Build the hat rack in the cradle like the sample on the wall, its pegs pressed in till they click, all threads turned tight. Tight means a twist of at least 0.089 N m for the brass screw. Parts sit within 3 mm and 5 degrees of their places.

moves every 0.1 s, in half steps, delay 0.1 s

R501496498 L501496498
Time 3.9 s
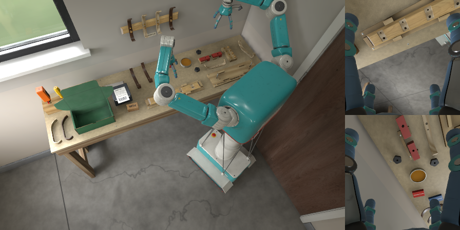C561 R584759569500600500427500432126t500427623i572500623m500572623r428500623e653720549 L495774480500600500573500568126t500573623i573500623m500427623r427500623e492738409

B500500502
B500500507
R503498499 L503498499 B500500515
B500500524
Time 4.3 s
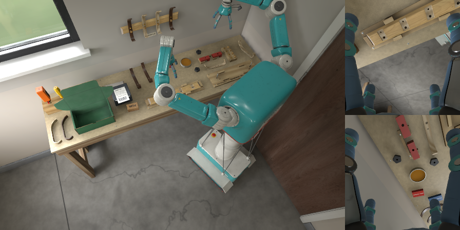C561 R583759569500600500427500431126t500427623i572500623m500572623r428500623e652720549 L495774479500600500573500569126t500573623i573500623m500427623r427500623e492738409

R502496496 B500501532
L500498496 B500502537
R498498499 B500504543
R498500499 B500505549
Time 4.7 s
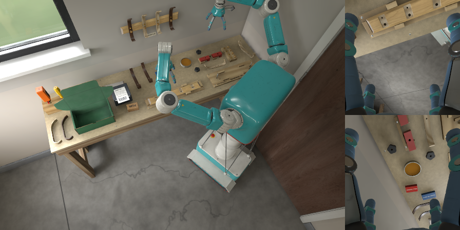C561 R571758565500600500435500424126t500427623i572500623m500572623r428500623e642720552 L492774466500600500566500576126t500573623i573500623m500427623r427500623e495738398

B500507555
L499498497 B500509559
B500511563
B501513569
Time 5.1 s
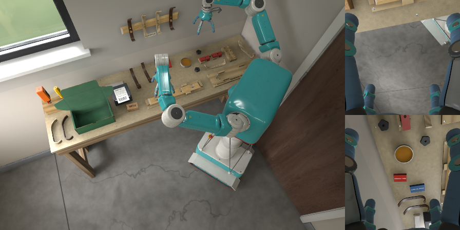C561 R550759556500600500448500414126t500427623i572500623m500572623r428500623e623720556 L488774445500600500552500585126t500573623i573500623m500427623r427500623e503738379

R499496497 B502515574
B502517574
R498498499 B502520573
L502496501 B502523573
